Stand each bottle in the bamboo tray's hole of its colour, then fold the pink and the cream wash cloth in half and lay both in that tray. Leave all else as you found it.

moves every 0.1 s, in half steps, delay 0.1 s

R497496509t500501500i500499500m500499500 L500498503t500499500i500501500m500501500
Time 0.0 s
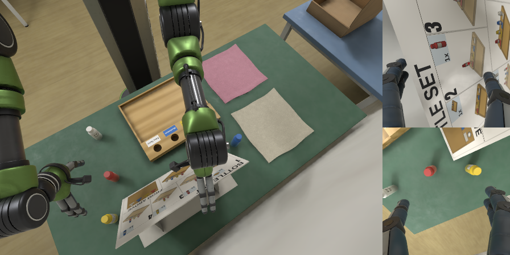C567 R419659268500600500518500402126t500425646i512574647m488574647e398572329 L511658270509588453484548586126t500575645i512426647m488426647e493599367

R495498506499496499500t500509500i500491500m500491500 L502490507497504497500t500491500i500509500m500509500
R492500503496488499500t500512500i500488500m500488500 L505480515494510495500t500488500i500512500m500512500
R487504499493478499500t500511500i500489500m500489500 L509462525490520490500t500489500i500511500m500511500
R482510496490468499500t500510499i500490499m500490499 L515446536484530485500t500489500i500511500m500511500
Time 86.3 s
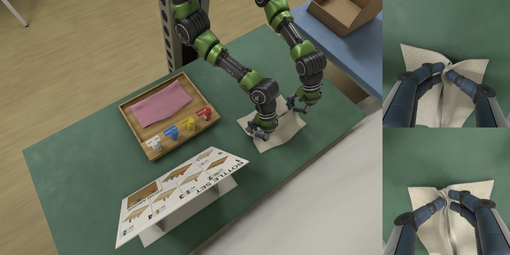C567 R571701330499600501449498586004t500490642i512511645m488511645e501632405 L618701360499600501557502418002t500508642i512489646m488488646e579632455

R498460501 L498458501
R498428501 L498426501
R495402504 L497402503
R485386515 L487388515
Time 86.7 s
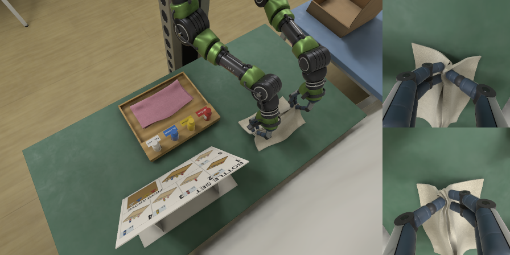C567 R571693330499600501449499586004t500490642i512511645m488511645e501632405 L618693360499600501557501418002t500508642i512489646m488488646e579632455

R469388529 L471390528
R448408551500502500500 L448410551500498500500
R428432569500504500500 L428432569500496500500
R413456585 L413456585
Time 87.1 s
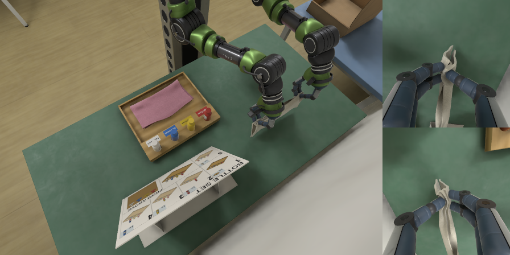C567 R564675337500600501450499586004t500490642i512511645m488511645e495636411 L611675367499600500558501418002t500508642i512489646m488488646e575635462

R407472592500504500500 L407470592502494499500
R404480593501504502500 L404480595
R404484593501504502500 L404484593502494499500
R404484593501504502500 L404486593500496500500
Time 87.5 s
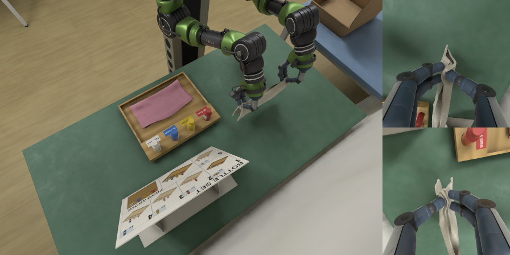C567 R549670352500600500452500587004t500490642i512511645m488511645e481640424 L595670382500600500560500420002t500508642i512489646m488488646e569639477

R404486593500504500500 L404484593500496500500
R404484593500504500500 L404484595500496500500
R407484590500504500500 L407484592500494500500
R422486576 L421488577
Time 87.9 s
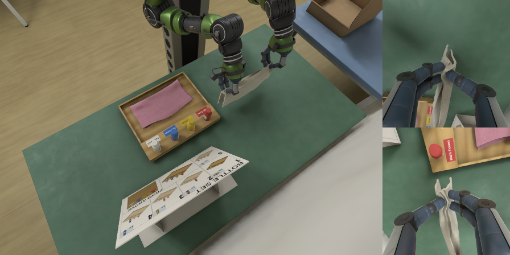C567 R533668367500600500453501588004t500490642i512511645m488511645e466640439 L580668397500600500562499421002t500508642i512489646m488488646e565641492

R441490559 L441492559
R465494535 L465496535
hold
hold
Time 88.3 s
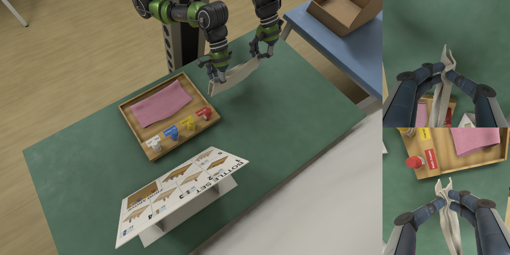C567 R525666375500600500454500589004t500490642i512511645m488511645e458638447 L572666405500600500563499422002t500507642i512489646m488488646e566640499

hold
hold
R499498503500502500500
hold
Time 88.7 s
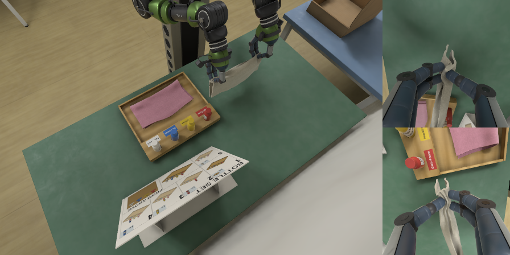C567 R525667375500600500454500589004t500490642i512511645m488511645e458638447 L572667404500600500563500422002t500507642i512489646m488488646e566641499

hold
B500497500
B500490500
B500479500
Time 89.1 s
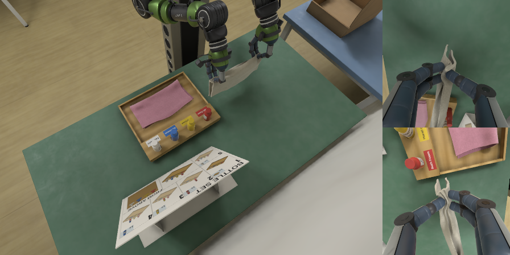C567 R525666374500600500455500589004t500490642i512511645m488511645e458638446 L571667404500600500563500422002t500507642i512489646m488488646e566641499

B500468500
B501458500
B501450500
B501443501
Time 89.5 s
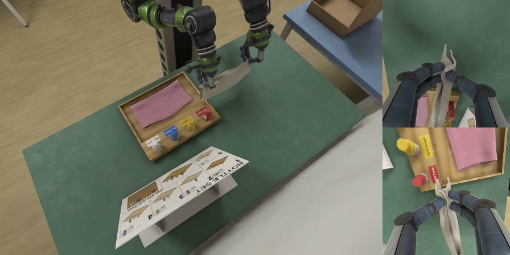C567 R510666365500600500455500589004t500490642i512511645m488511645e443638437 L557667395500600500563500422002t500507642i512489646m488488646e551641489

B501438501
B501434501
B501433500
B501434500
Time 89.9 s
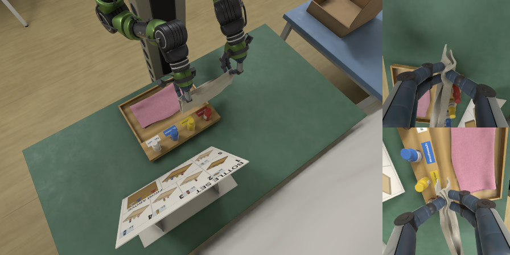C567 R491666352500600500454500589004t500490642i512511645m488511645e427638425 L538667382500600500563500422002t500507642i512489646m488488646e534641478

B501436500
B500440501
B500447501
R502498504 B501455500
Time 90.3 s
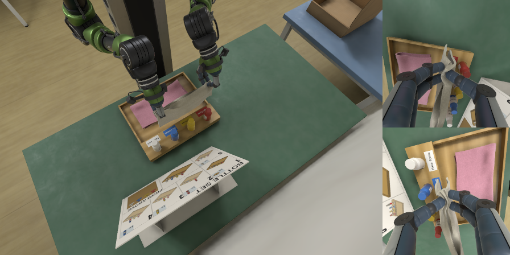C567 R467667335500600500454500589004t500490642i512511645m488511645e400638407 L513667365500600500563500422002t500507642i512489646m488488646e508641460

B501464500
B500475500
B500486500
hold
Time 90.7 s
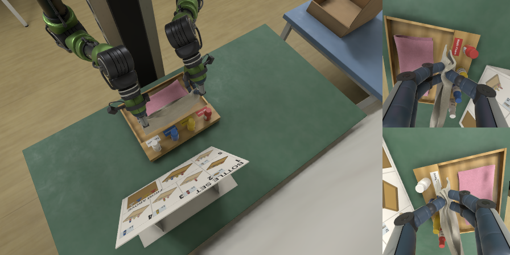C567 R458667329500600500454500589004t500490642i512511645m488511645e391638401 L504667359500600500563500422002t500507642i512489646m488488646e499640455

hold
hold
hold
hold
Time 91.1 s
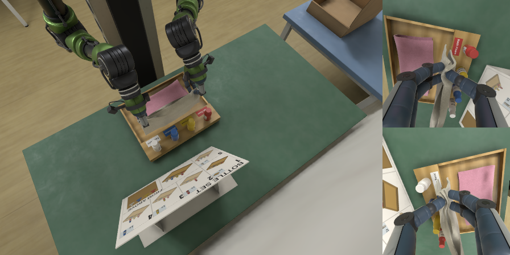C567 R458666329500600500454500589004t500490642i512511645m488511645e391638401 L505667360500600500563500422002t500507642i512489646m488488646e498640454

hold
hold
hold
hold
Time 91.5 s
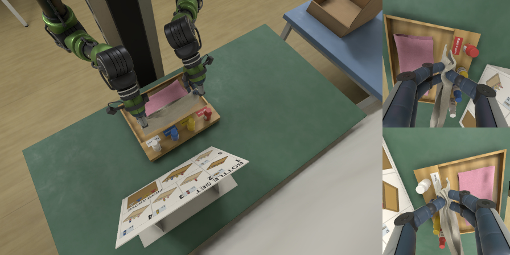C567 R458666329500600500454500589004t500490642i512511645m488511645e390638401 L504667359500600500563500422002t500507642i512489646m488488646e498641454

hold
hold
hold
R499502503 L499502503
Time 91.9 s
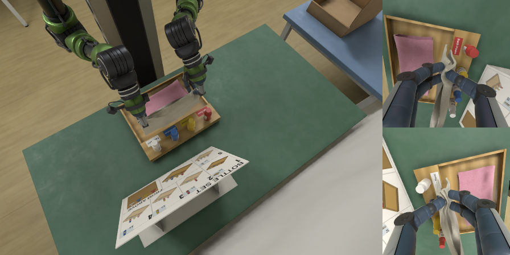C567 R458666329500600500454500589004t500490642i512511645m488511645e390638401 L504667359500600500563500422002t500507642i512489646m488488646e498641454

R502516504 L500516504
R501534508 L501532508500498500500
R497556517499498498500 L496554521499498498500
R490570531 L489570533497498499500
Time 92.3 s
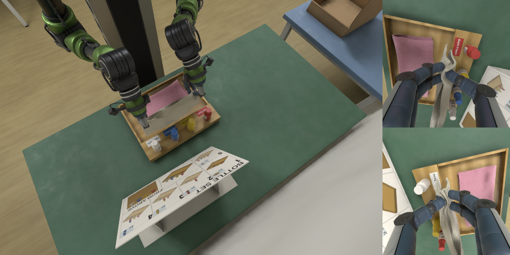C567 R458671330500600500454500589004t500490642i512511645m488511645e389638402 L505671360500600500564500423002t500507642i512489646m488488646e498640456

R475568548496498495500 L474568551495498498500
R462556563494498496500 L462556563494498496500
R456548568490500493500 L456548570490500493500
R454548569489500494500 L456548570490500493500
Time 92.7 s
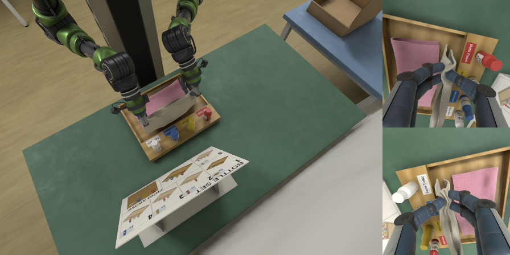C567 R453682339502600497453503588004t500490642i512510645m488511645e377633410 L499682369502600497564496424002t500507642i512489645m488488646e501638468

R455552566488500492500 L457552567490500493500
R457554565489498494500 L458554564489500494500
R459556562490500493500 L459554562489500494500
R460554559490500493500 L462554558490500493500
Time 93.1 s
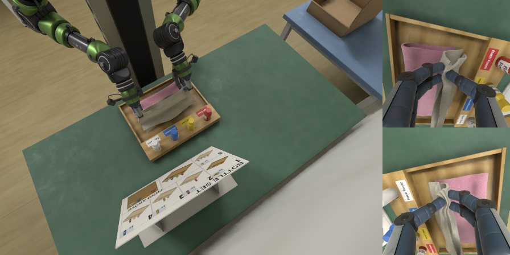C567 R446690349506599491454511588004t500489642i512510645m488511645e361625412 L492690380507599491564489424002t500508642i512489645m488489646e510635478

R463552556492500492500 L463550554491500495500
R465550550492500492500i500488495 L465548550491500495500
R473542543493500494500 L473540543493500494500
R479530531494500496500 L480532533494500496500
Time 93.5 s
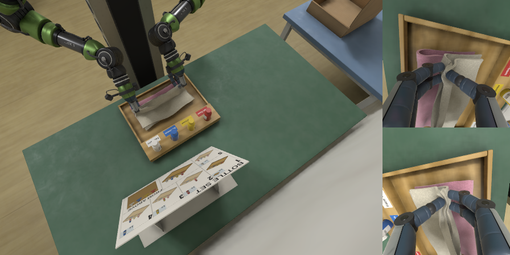C567 R440699358510599486454517587004t500489642i512510645m488510645e348620401 L487699388510598485563482425002t500508642i512489645m488489645e521633478

R488518518i500488495 L488518518
hold
hold
hold
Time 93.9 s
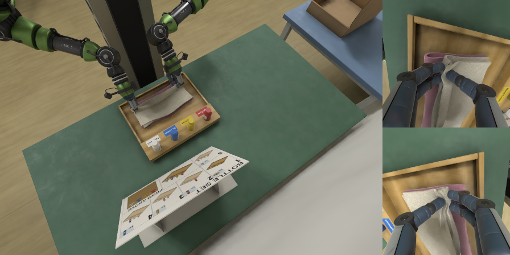C567 R439701360511598484454519587004t500489642i512510645m488510645e345619394 L485701390511598484563481425002t500508642i512489645m488489645e523632477

hold
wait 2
R502500499 L502502499
hold
hold
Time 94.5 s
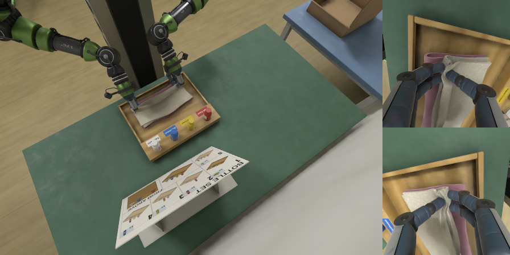C567 R439701360511598485454519587004t500489642i512510645m488510645e345619394 L485701391511598484563481425002t500508642i512489645m488489645e523632477

hold
R501498502m500488495 L499498503t500487494
R499496503t500504498i500498498m500497498 L498496505t500497498i500502498m500503498
R498492505t500484503i500517502m500516502 L498494505t500518503i500484501m500485501
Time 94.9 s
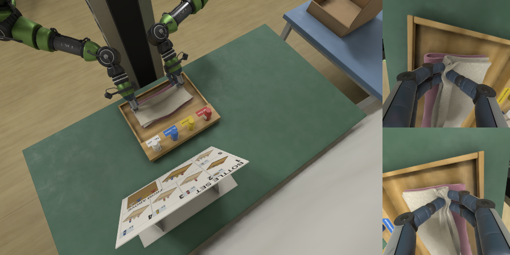C567 R439701360511598485454519587004t500489642i512510645m488510645e346619394 L485701391511598484563481425002t500508642i512489645m488489645e523632477

R494492507t500471503i500527502m500524502 L497492508t500531503i500477501m500473501
R495490509t500469502i500530501m500527501 L495490509t500534503i500474502m500471501
R493488510499500498500t500481501i500519500m500520500 L493488510t500521500i500481500m500482500
R494486511t500493500m500510500 L493486510t500508500
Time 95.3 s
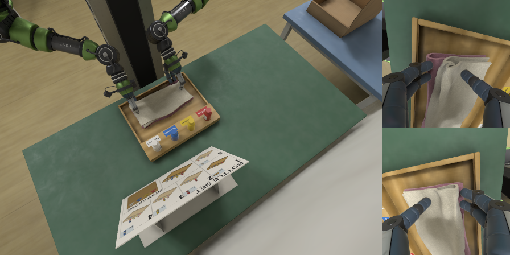C567 R438700361511598484454519587062t500459646i512539647m488537647e344618390 L484699392511598484563481425062t500541646i512463647m488461647e525632476

R493484510500500500500i500502500m500504500 L493484510
R496476506503502503500 L496476506506498504500i500499500
R498466501510506507500 L499464503510494509500
R498446495518512512500 L509442500519488513500
